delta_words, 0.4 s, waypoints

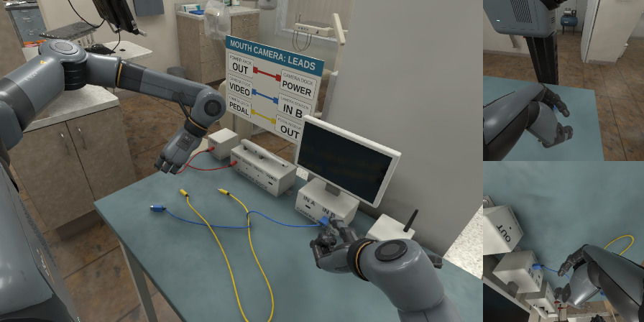R 205 465 400, -6 11 99, -31 94 -13, 10, tips 16 28 123, 25 66 125, 6 44 75, -13 40 66. L -203 477 640, -45 82 35, 31 -22 92, 7, tips 17 -29 123, 25 -62 124, 6 -44 74, -13 -40 67. Base. Camera 586, 2 59 81, 100 -3 0

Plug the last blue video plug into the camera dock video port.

R right 0t500500500i500500500m500500500r500500500 L right 21 down 10 near 33 tipaway 2 ccw 25 tipleft 4 open 3t500502501i501497500m500500500r500500501 B500500500
